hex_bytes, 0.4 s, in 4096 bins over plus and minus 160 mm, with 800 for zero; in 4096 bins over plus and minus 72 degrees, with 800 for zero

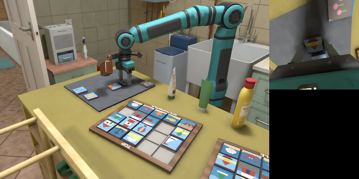R -48 483 1000, 0 100 0, 60 -1 -80, 66. Camera 507, 0 47 88, 100 -1 0

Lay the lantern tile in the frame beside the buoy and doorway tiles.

7FC8067CB800800800945
